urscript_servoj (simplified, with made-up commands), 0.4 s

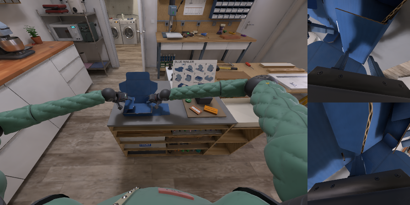R joints 81 36 -109 103 -120 22 -101, 781 31 790, 33 65 -69, -19 76 63, 0. L joints 61 58 -79 118 46 -50 73, 758 197 846, 55 -35 -76, 6 92 -38, 57. Torso joints 667. Base. Camera 145 0 1429, 70 -2 -71, -3 -100 0
right: servoj([1.4125, 0.6227, -1.9047, 1.7988, -2.0892, 0.3917, -1.7541])
right: rq_move(255)
left: servoj([1.0643, 1.0037, -1.3827, 2.0574, 0.8065, -0.8701, 1.2746])
left: rq_move(123)
set_torso([0.667])
set_base([0.000, 0.000, 0.0000])

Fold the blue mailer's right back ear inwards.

right: servoj([1.5462, 0.6130, -1.9024, 1.9390, -1.9506, 0.7629, -1.5232])
right: rq_move(174)
left: servoj([1.0656, 1.0034, -1.3872, 2.0541, 0.8135, -0.8733, 1.2655])
left: rq_move(125)
set_base([0.000, 0.000, 0.0001])
